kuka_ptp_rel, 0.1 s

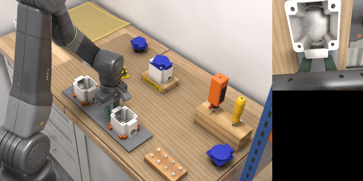R joints -19 31 112 0 37 107, 416 58 50, 0 0 -100, -100 -4 0, 27. Torso joints 487. Base. Camera -132 -690 991, 49 56 -67, 75 -66 1

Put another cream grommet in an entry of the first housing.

PTP_REL {A1 0.24, A2 -0.02, A3 0.01, A4 0.00, A5 0.01, A6 -0.24}
GRIP(0.0)
